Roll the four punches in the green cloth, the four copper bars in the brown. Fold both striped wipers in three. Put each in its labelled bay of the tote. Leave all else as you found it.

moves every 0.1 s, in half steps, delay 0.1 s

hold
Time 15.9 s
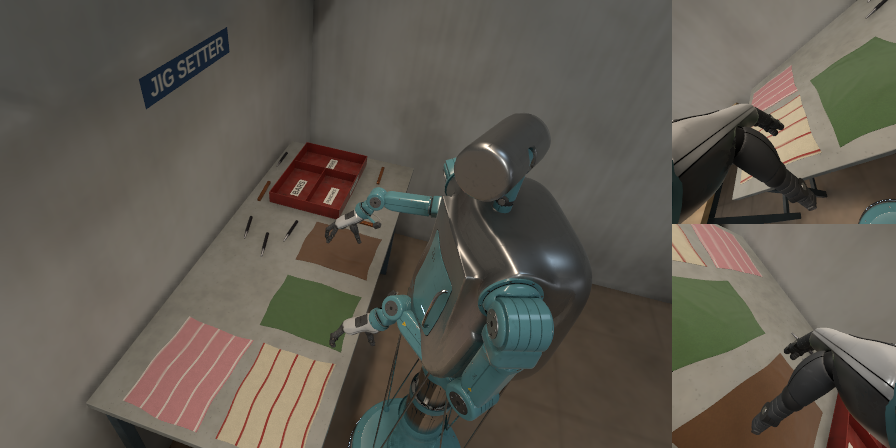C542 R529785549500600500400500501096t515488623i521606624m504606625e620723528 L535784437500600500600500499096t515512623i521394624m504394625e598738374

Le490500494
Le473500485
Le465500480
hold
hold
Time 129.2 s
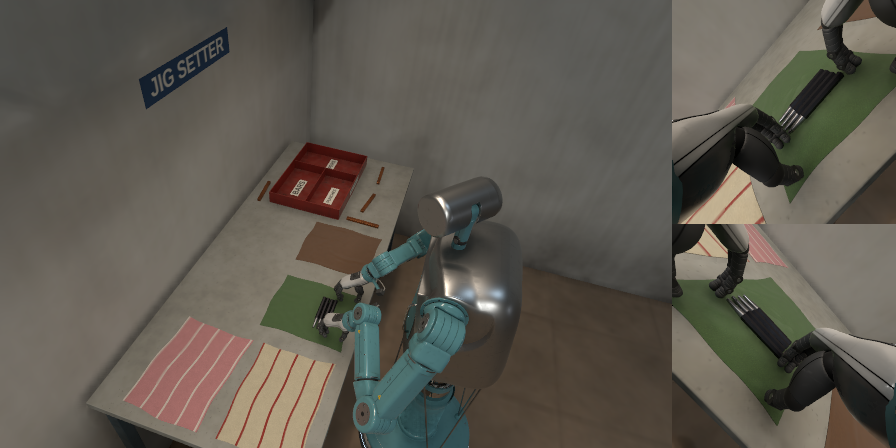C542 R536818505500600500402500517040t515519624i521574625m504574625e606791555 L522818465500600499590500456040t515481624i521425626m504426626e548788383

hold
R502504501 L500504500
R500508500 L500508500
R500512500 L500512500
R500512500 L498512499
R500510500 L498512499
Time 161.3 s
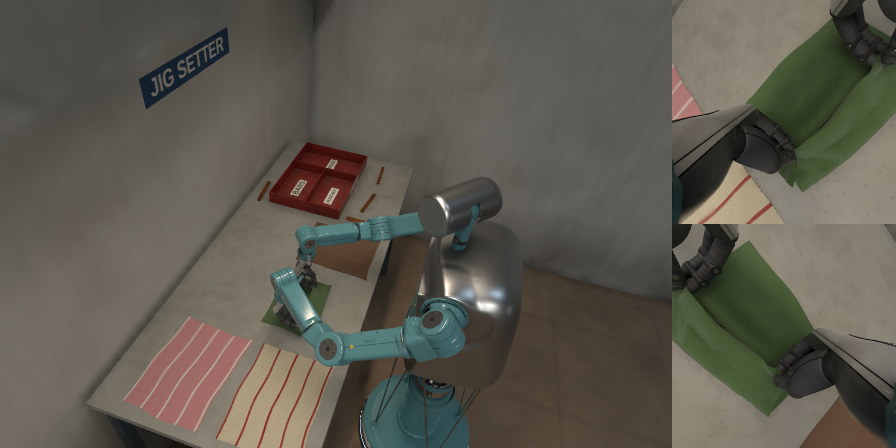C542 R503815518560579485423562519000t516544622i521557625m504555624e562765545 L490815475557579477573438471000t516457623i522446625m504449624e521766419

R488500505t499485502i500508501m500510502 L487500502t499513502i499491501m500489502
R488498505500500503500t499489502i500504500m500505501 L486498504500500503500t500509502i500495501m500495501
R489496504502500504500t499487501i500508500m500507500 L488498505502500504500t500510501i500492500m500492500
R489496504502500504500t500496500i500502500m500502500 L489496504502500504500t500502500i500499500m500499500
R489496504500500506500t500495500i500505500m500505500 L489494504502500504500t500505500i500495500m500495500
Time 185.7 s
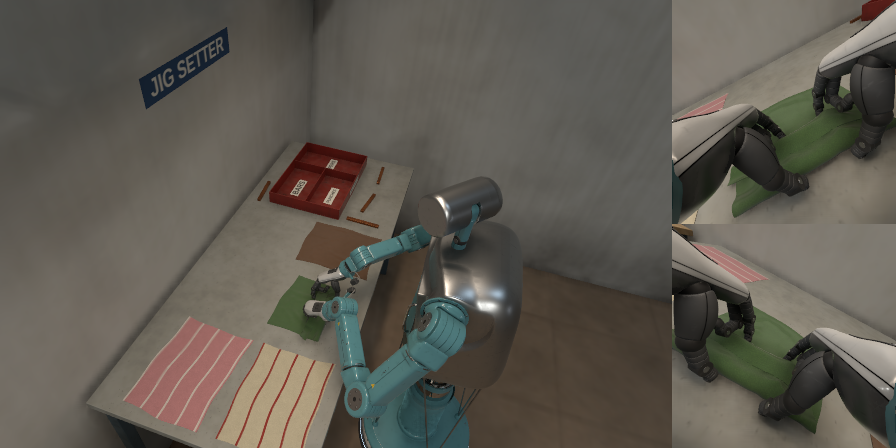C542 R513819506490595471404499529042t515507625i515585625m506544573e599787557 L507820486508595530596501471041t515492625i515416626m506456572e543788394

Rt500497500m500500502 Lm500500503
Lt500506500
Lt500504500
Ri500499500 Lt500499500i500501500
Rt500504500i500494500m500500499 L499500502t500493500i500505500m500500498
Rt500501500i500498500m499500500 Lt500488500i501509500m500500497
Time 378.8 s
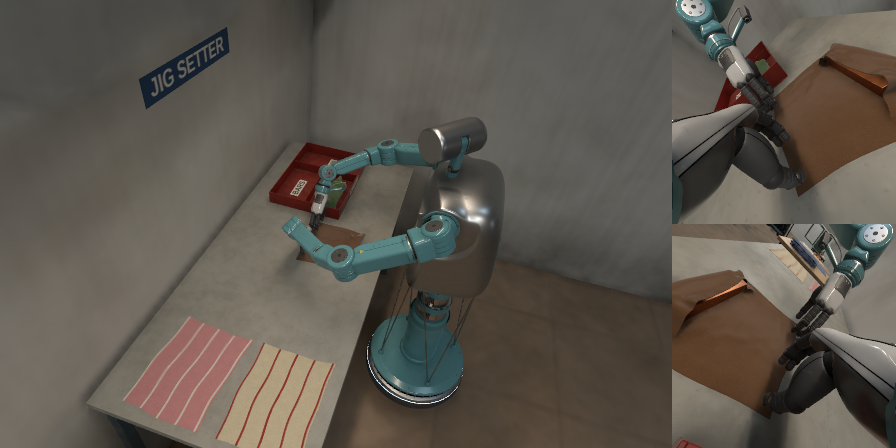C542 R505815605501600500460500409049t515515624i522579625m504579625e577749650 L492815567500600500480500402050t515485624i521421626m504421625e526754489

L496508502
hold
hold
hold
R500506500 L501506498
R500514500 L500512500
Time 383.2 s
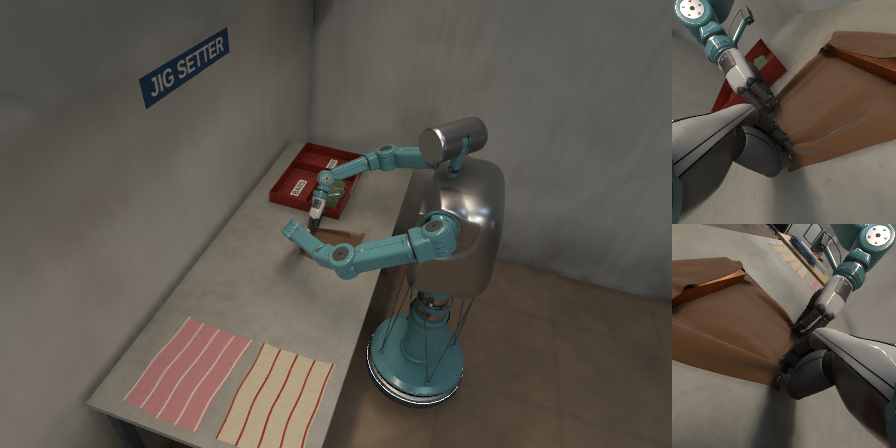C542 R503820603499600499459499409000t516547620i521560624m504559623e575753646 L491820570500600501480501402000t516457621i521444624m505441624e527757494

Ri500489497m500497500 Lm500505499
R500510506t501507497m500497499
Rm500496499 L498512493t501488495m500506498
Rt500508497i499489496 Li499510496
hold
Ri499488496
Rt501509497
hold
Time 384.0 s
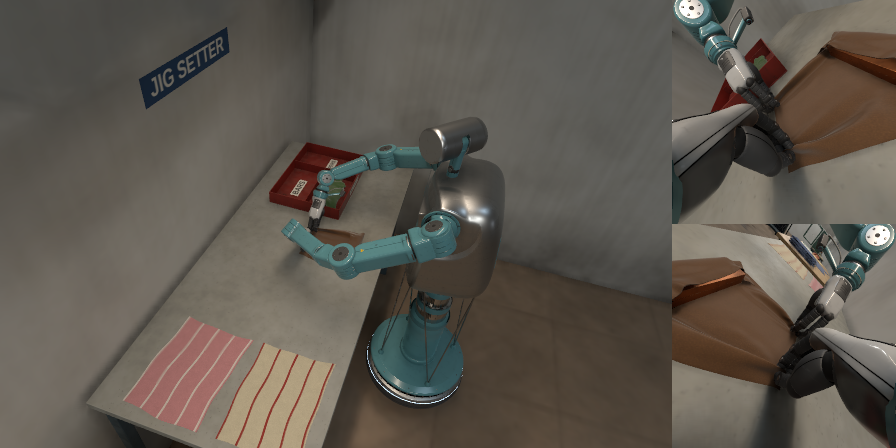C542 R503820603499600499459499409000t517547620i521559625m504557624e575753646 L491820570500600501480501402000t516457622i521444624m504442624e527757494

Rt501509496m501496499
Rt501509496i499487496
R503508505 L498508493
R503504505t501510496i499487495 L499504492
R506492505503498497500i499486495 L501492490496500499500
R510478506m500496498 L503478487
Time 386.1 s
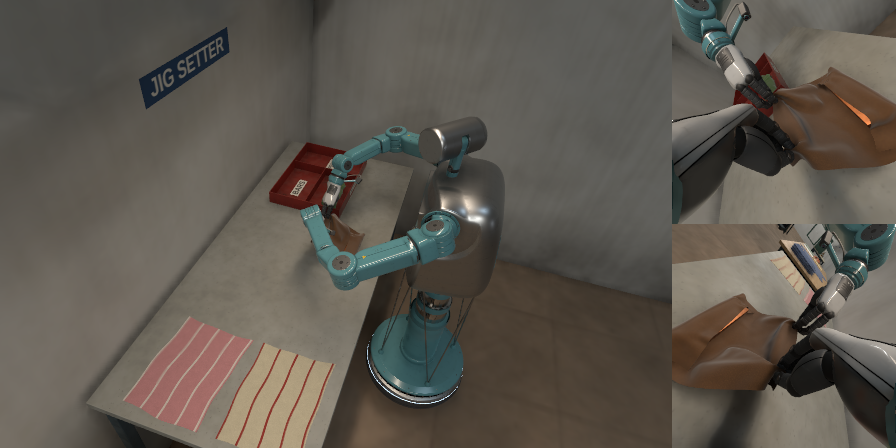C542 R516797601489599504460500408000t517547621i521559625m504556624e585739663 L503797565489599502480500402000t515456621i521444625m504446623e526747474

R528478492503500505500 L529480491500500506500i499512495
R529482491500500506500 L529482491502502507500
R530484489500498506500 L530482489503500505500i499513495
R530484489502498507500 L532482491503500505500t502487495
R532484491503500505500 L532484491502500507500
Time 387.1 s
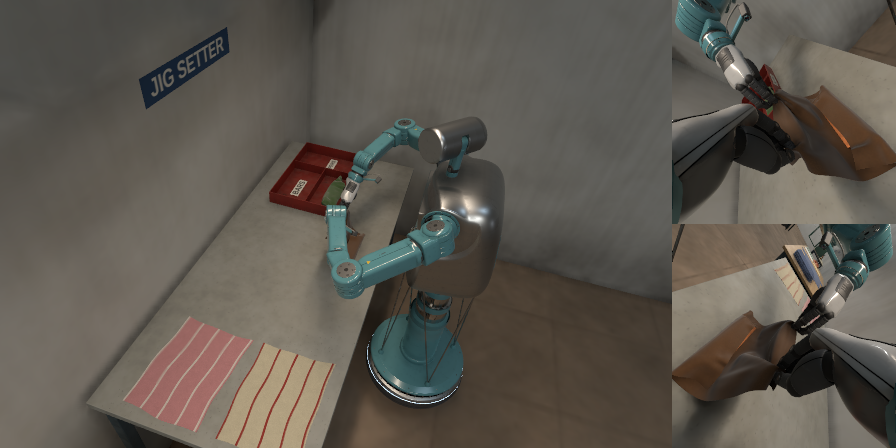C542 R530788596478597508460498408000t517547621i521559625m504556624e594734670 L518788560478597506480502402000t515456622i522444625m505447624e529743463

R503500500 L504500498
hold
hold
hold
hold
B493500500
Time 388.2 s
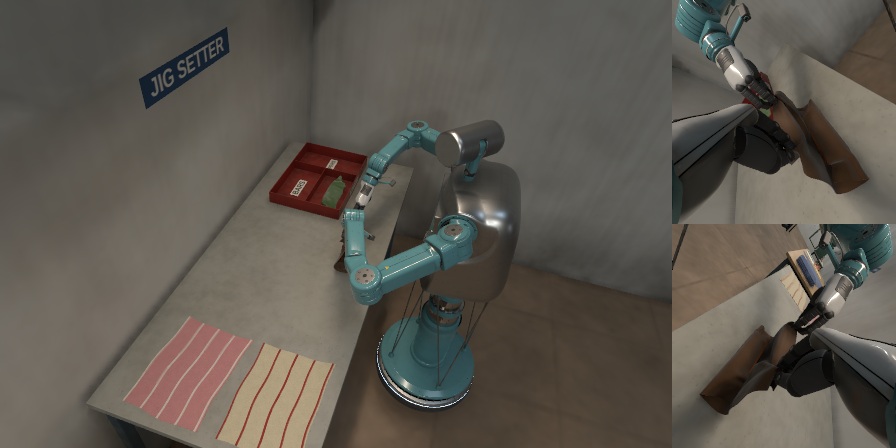C542 R546787591478597508460498408000t517547621i521559625m504556624e606734666 L534787555477597506480502402000t515456622i522444625m504447624e541743458

hold
hold
hold
hold
hold
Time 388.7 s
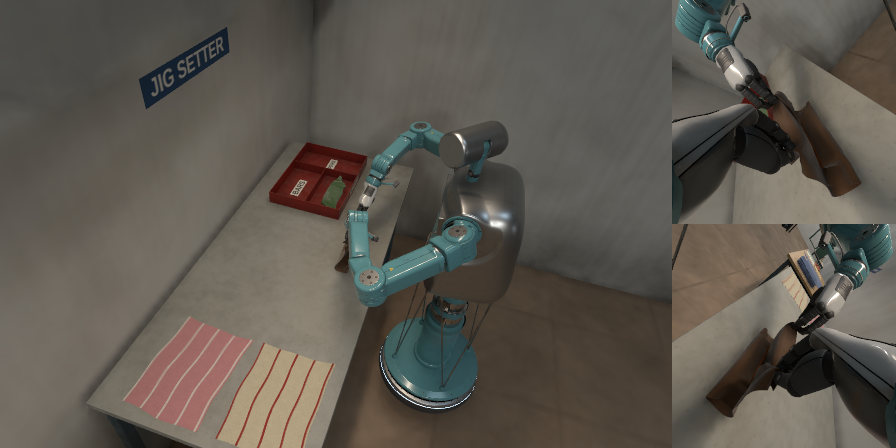C542 R547788590478597508460498408000t517547621i521559625m504556624e610734665 L535788554477597506480502402000t515456622i522444625m504447624e545743457

hold
hold
hold
hold
R504500498500500503500 L504500498500500503500
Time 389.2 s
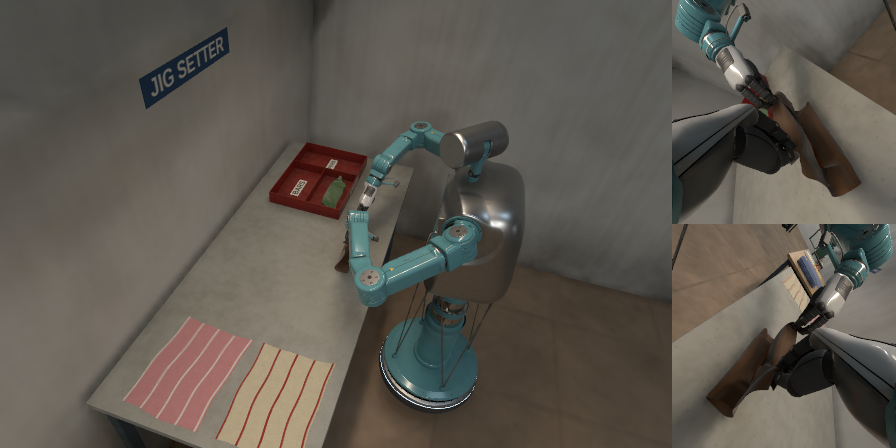C542 R548788590478597508460498408000t517547621i521559625m504556624e610734665 L535788554477597506480502402000t515456622i522444625m504447624e545743457

R510502498502500504500 L508502497502500504500
R517504496503500508500 L517504493503500508500
R524506494504500514500 L523506491504500514500
R528508492504500517500 L528508490505500515500
R529508494504500517500 L528510490505502515500
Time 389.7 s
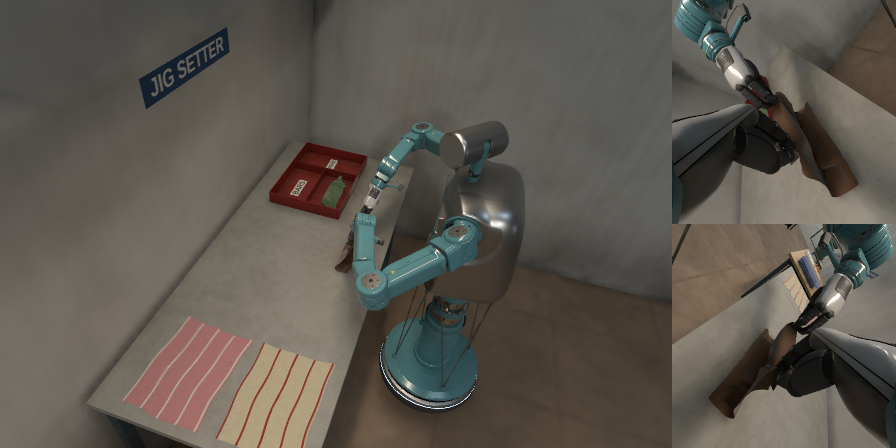C542 R551789589470595510460497408000t517547621i521559625m504556624e613735666 L539789553470595509480503402000t515456622i522444625m504447624e546744454

R528510492505500515500 L528510490505502515500
R526512491507500517500 L528512490507500517500
R525514493505500515500 L526514491506500518500
R525514493505500515500 L525514493504500517500
R524516494505500515500 L522516493504500514500
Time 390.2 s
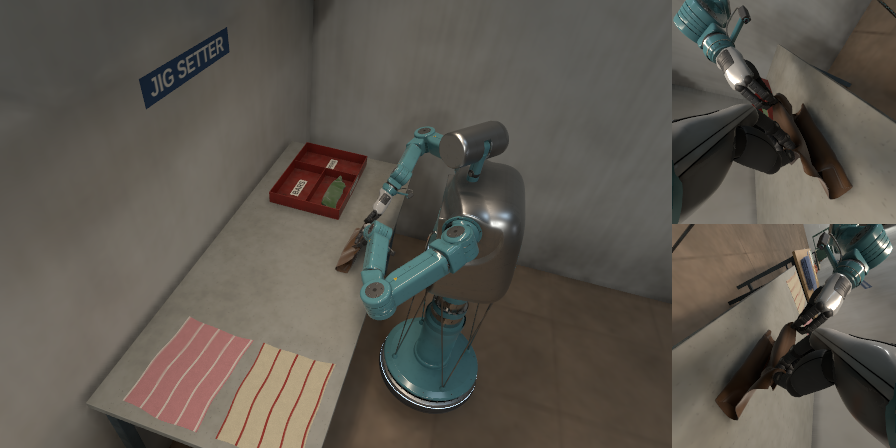C542 R558791587457589514461496408000t517547621i521559625m504556624e618741668 L545791551456589514478505402000t515456622i522444625m504447624e551749450

R524518494504500514500 L521520491505500512500
R522522493504500514500 L521522491504500514500
R522522493504500514500 L522520493504500514500
R521522494505500515500e515528498 L521522494504500514500
R520522496505500515500 L519522493505500515500
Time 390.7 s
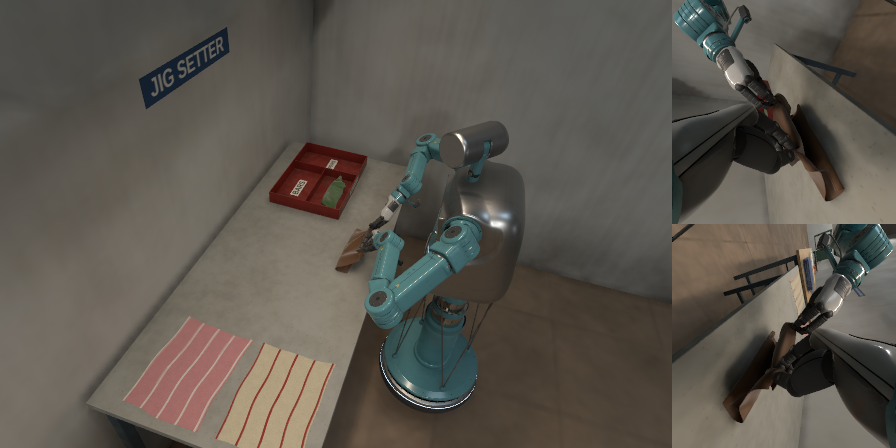C542 R563796586446582517461494408000t517547621i521559626m504556624e622749667 L550796549446582517478506403000t515455622i522444625m504447624e555756447

R518524494505500515500 L517524493505500515500
R518524494505500515500 L517524493505500515500
R517524496505500515500 L517526493505500515500
R515526495504500514500 L515526495505500515500e525522493
R514528496505500515500 L514526496504500517500
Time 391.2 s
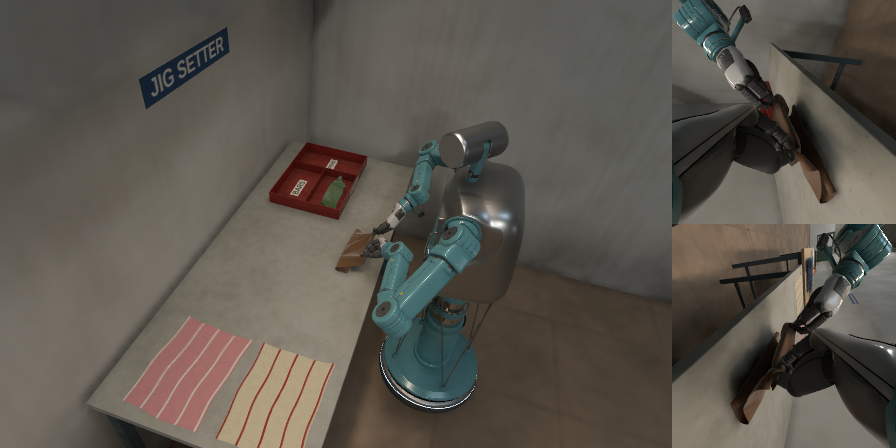C542 R567802585435573521462493408000t517547621i521559626m504556624e628757666 L554802548435573521477508403000t515455622i522444625m504447624e562763444

R514528496505500515500 L512526495504500517500
R511528496505500515500 L511528496505500515500
R510530498505500515500 L510530495505500515500
R507530498507500517500 L508530497504500517500
R507530498507500517500 L507530498504500517500
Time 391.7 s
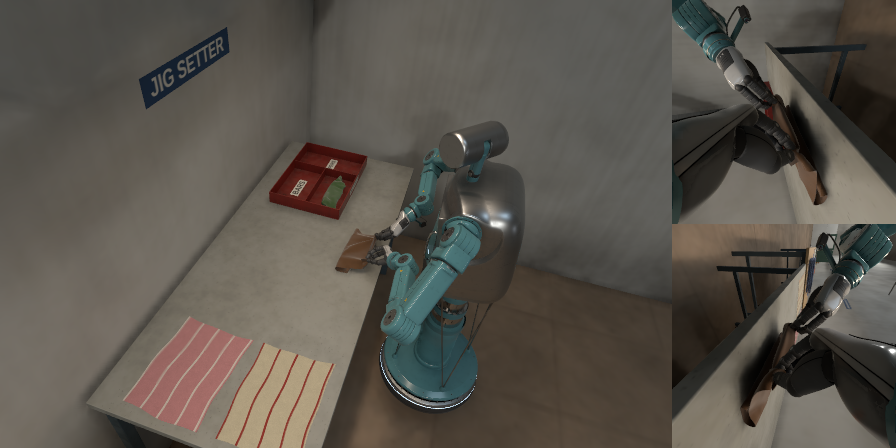C542 R569809584425562524463492407000t517547621i521559626m504556624e634765663 L557809547426562524476509403000t515455622i522444625m504447624e569769443

R507532498506500518500 L505530497506500518500
R507530498505500515500 L505528497505500515500
R506524500504500511500 L504522498504500511500
R503516500502500507500 L503514500502500507500
hold
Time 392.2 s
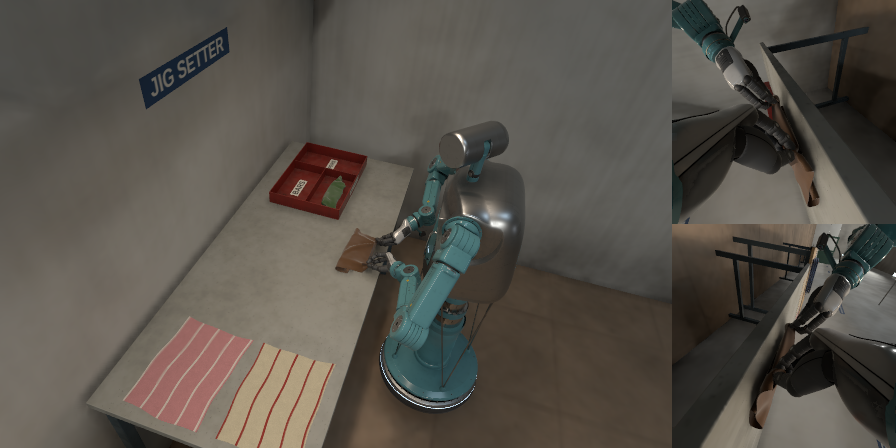C542 R571815583418551526464491407000t517547621i521559626m504556624e640771660 L558815547418551526475509404000t515455622i522444625m504447624e576774442

hold
hold
hold
L498500499
hold
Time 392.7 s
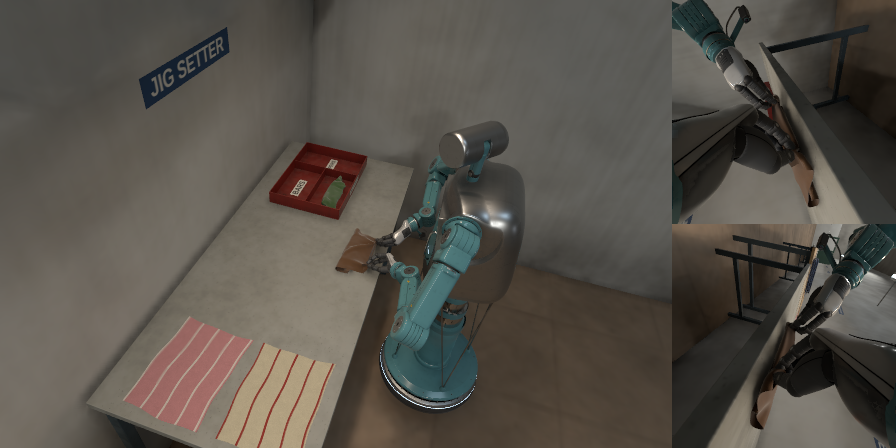C542 R571816583418550526465491407000t517547621i521559626m504556624e640772660 L558816547418551526475509404000t515455622i522444625m504447624e577775442

L497500497
hold
hold
L500500500
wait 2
R500504503t500506498i500489496m500497499 L501504498t502492497i498510496m500501499
R502508504t499495501i500496498m500501500 L501506498t501502501i499503499m500497501
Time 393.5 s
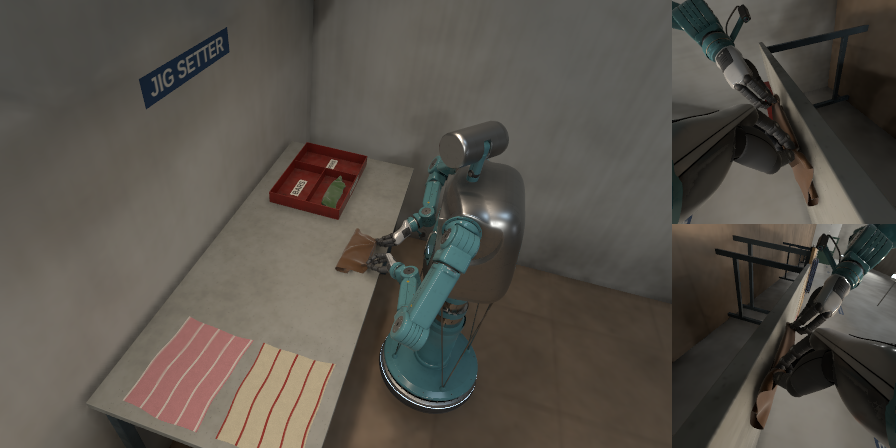C542 R571816583418550526465491407000t517547621i521559626m504556624e640772660 L558816547418551526475509404000t515455622i522444625m504447624e577775442

R502508504t499486503i500502500m500505501 L501508498t500512502i499496500m500492502
R502506504t499487503i500501500m500504501 L500506497t500510502i500498500m500494502
R503504503t499486502i500506501m500507501 L501504496t500514502i500492500m500491501
R503502503t500495500i500503500m500502500 L502502494t500504501i500497500m500498500
R506502502t500494500i500506500m500505500 L502500494t500507500i500493500m500494500
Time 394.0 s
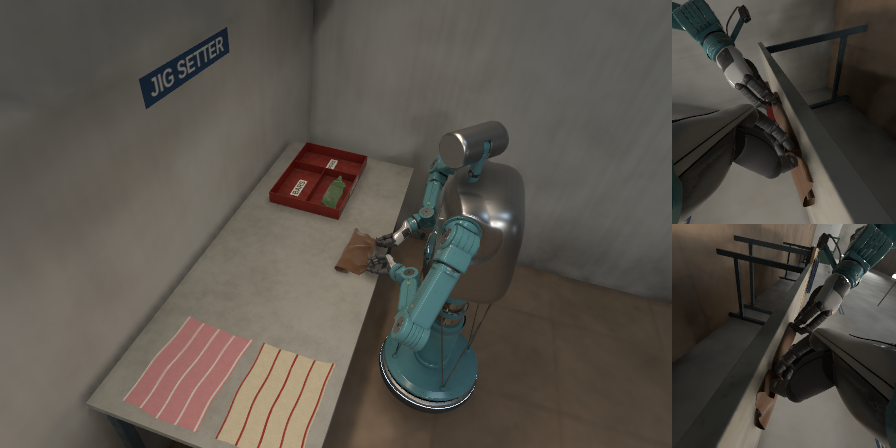C542 R571817584418550526465491407013t515533624i521561625m504562625e641772660 L558817546418551526475509404012t515466624i521440625m504439625e578775441

R509500502t500499500i500501500m500501500 L505500494t500501500i500499500m500499500
R510500501t500495500i500505500m500505500 L507500492t500506500i500494500m500494500
R513500501t500498500i500502500m500502500 L509500492t500502500i500499500m500498500
R513500501t500494500i500506500m500506500 L511500491t500506500i500494500m500494500
R514498502t500498500i500502500m500502500e503496503 L512498492t500501500i500499500m500499500
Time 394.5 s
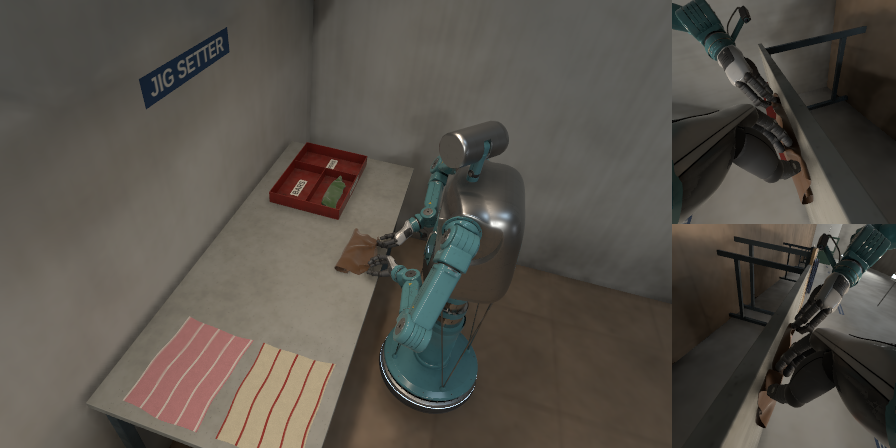C542 R573817584418550526465491407025t515527624i521567625m504567625e643772660 L559817544418551526475509404026t515473625i521433625m504433625e579774440

R516498500t500495500i500505500m500505500e503496503 L514496491t501505500i500495500m500495500
R517496499t500498500i500502500m500502500 L514496491t501502500i500499500m500498500
R517492499t500495500i500504500m500504500 L515494489t500505500i500495500m500495500
R518488500t500498500i500502500m500502500 L514490491t500502500i500498500m500499500
R516484500t500496500i500504500m500504500 L512484492t500505500i500495500m500496500
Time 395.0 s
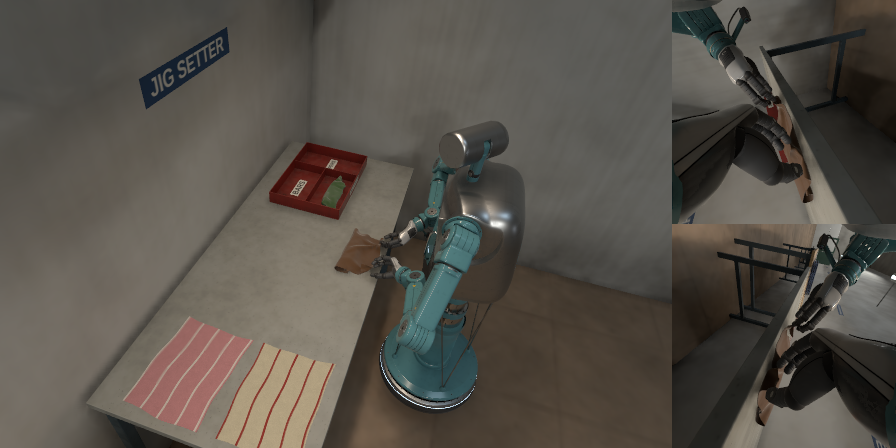C542 R577816585418550526465491407035t515522624i521572626m504572625e645771661 L563816542418551526475509404035t515478625i521428625m504428625e581773437

R513482501i500502500m500502500 L511480494t500502500i500499500m500499500
R508480499t500496500i500503500m500503500 L508480494t500504500i500497500m500496500
R506482500 L504482495
R502488501 L500488497
hold
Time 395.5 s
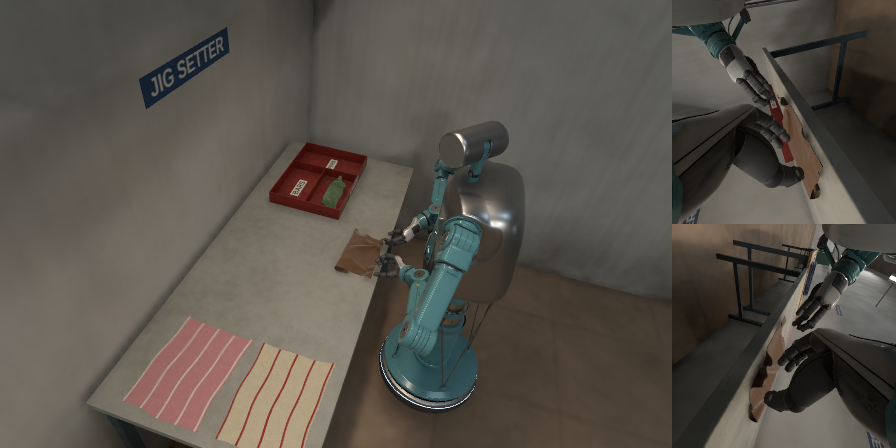C542 R580812584418550526465491407044t515518624i521576626m504576625e647769662 L565812540418551526475509404044t515482625i521424625m504424626e581772435

hold
hold
R493498502496502499500i500501500m500501500 L493498502503498497500i500499500
R481494507491504495500t500498500i500502500m500502500 L482494506505496491500t500502500i500498500m500498500
R461488514484508491500i500502500m500502500 L463488513509490484500i500497500e477492509
R446484519476514487500t500498500i500502500m500502500 L449484516513486476500t500502500e468488512
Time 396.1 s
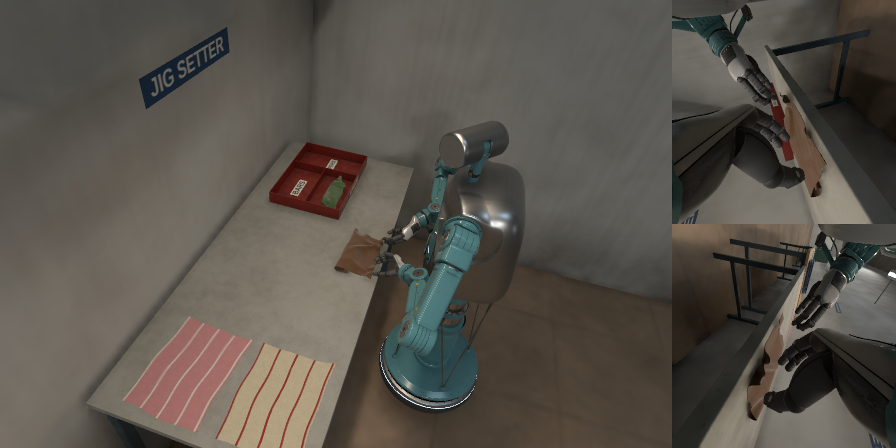C542 R579811585419552526463489408047t515516624i521578626m504578625e646769663 L564811540419552526476511403047t515484625i521422625m504422626e581771435

R442482521472516484500t501497500i500503500m500503500 L442484518514484472500t500503500i500497500m500497500
R443482520472516484500m500502500 L443484517515484471500m500498500
R447484518472518486500t500496500i500504500m500504500 L450484515515482471500t500504500i500496500m500496500
R454488516472520486500t500498500i500502500m500502500e475492502 L456486514514480472500t500502500i500498500m500498500
R464492514475522486500t500496500i500503500m500503500 L463492513512478474500t500504500i500497500m500497500
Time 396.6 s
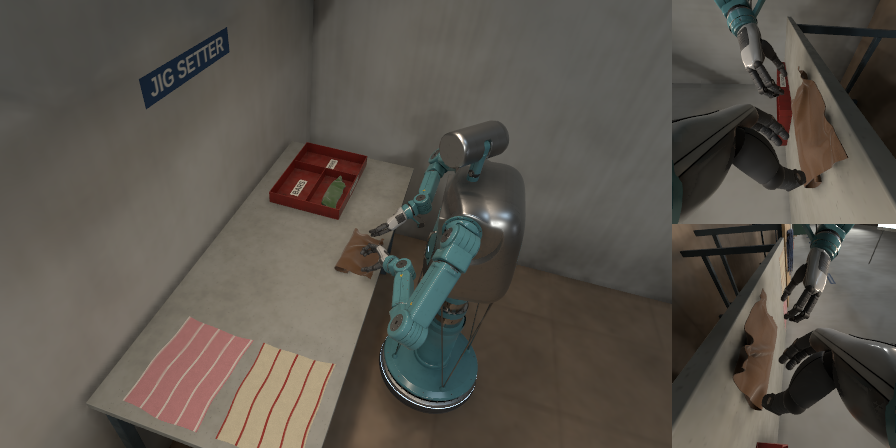C542 R565807590430568523448474418054t515512624i521582626m504582625e640765665 L550807544430568523495527404055t515488625i521418625m504418626e573769439

R471496512476522487500t500498500 L468496509513478476500t500502500
R477498509476524487500t500497500i500502500m500502500 L473498506513478476500t500503500i500498500m500497500
R479498506476524487500i500502500m500502500 L476498506511476475500i500498500
R481498507478524486500 L478496507510474477500
R481498507478526486500t500498500i500502500m500502500 L478498507510474477500t501502500i500498500m500498500
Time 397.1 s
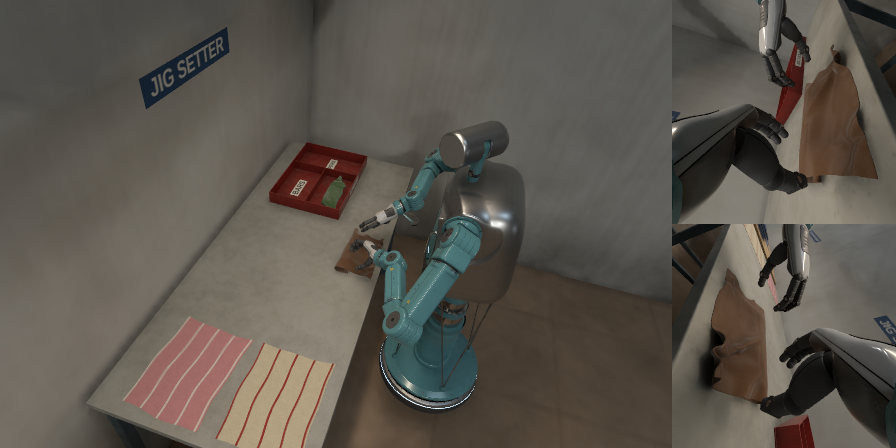C542 R558806593443580519430465438062t515508624i522585626m504585625e635765663 L543806546443580518521535409062t515492625i522415625m504414626e571771443

R481498507481526486500 L479498506510474477500
R483498507481526486500 L479498506507474477500t500502500i500498500m500498500
R483498507481526486500t500499500m500501500 L482500506507474477500e486510528
R485500505482528484500t500499500i499501500m500501500e476506487 L483500507506474478500t500502500m500499500e486510528
R485500505485528484500t500499500m500501500 L483500504504472477500
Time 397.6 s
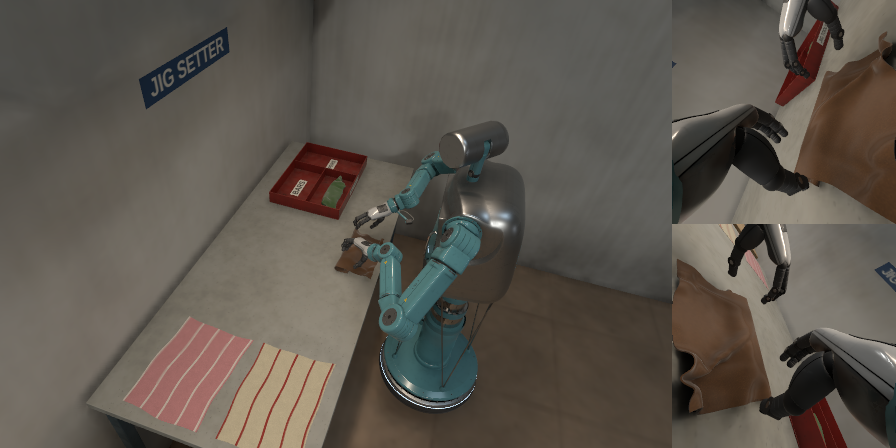C542 R554806594459590514413466463065t515507624i522587626m504587625e631768661 L538806548458590513549534420067t515494625i522412625m504412626e568774449

R486500504485528484500t500498500i500502500m500502500 L483500504504472477500i500498500m500499500
R488502505485528484500 L486500504503472479500
R489500504485528484500 L488500505503472479500t500502500m500498500
R490500505488528484500 L489500504500472479500
R492502503488530484500t500499500i500501500m500501500 L490502502500470479500i499499500m500498500
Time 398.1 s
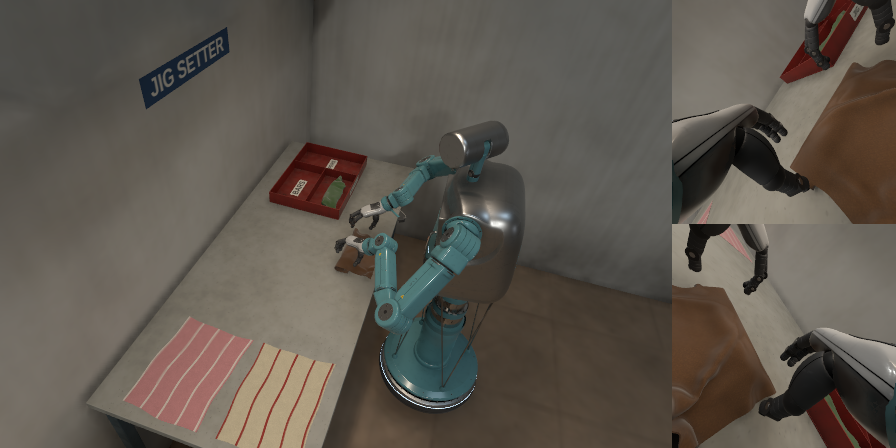C542 R551807595476597509403476491069t515505624i521589626m504589625e625770656 L534807549474596507574524437070t515495625i522410625m504411625e566777457

R492502503489530482500 L490502502500470479500
R493504502489530482500t500498500i500501500m500501500 L492504503499470480500t500501500i500498500
R493502502490530484500t500499500i500501500m500501500e472506478 L493504502497470482500m500499500
R496504502490528484500 L495504503497472482500
R496502502495522488500 L496502502498478485500
